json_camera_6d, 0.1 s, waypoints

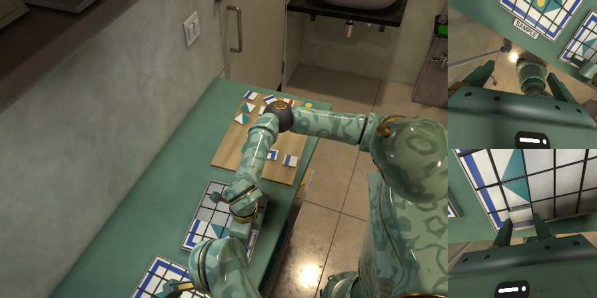R 60 241 992, 8 65 75, 32 -73 60, 43. L 8 308 681, 7 65 75, 16 -75 64, 110. Base. Camera 1801, -8 -66 -75
{"right": {"position": [0.060, 0.241, 0.992], "rotation": [-0.945, -0.188, 0.267, 0.316, -0.733, 0.602], "gripper": 0.043}, "left": {"position": [0.008, 0.308, 0.681], "rotation": [-0.984, -0.080, 0.159, 0.165, -0.753, 0.637], "gripper": 0.110}, "base": [0.000, 0.000, 0.000]}

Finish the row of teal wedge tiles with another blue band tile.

{"right": {"position": [0.061, 0.244, 0.994], "rotation": [-0.946, -0.187, 0.266, 0.314, -0.733, 0.603], "gripper": 0.039}, "left": {"position": [0.008, 0.307, 0.681], "rotation": [-0.982, -0.081, 0.173, 0.174, -0.751, 0.637], "gripper": 0.110}, "base": [0.000, 0.001, 0.001]}
